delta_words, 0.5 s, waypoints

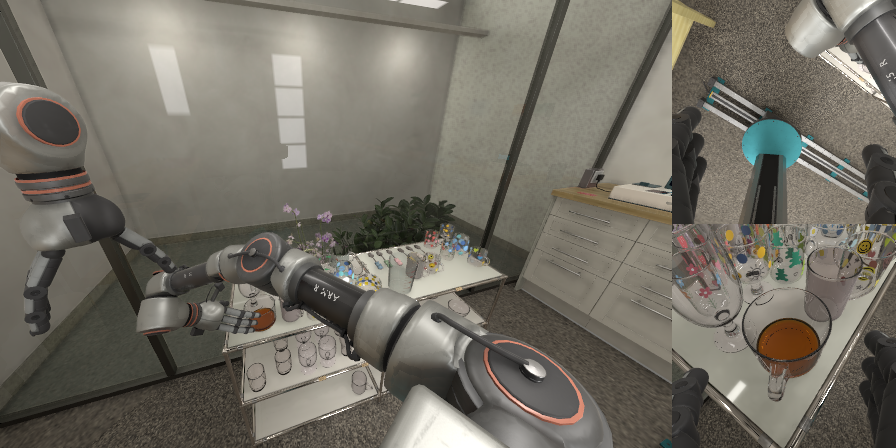R -316 565 536, 42 64 65, 84 0 -54, 126, tips 0 -73 145, 23 72 147, 0 72 147, -23 72 147. L -350 236 277, 0 100 0, 66 0 75, 126, tips 0 76 145, 23 -74 147, 0 -74 147, -23 -74 147. Base. Camera 1354, 0 42 91, 100 0 0

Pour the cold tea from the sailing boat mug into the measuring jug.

R right 30 down 39 away 41t500499499i500500500m500500500r500500500 L right 0 B500500500
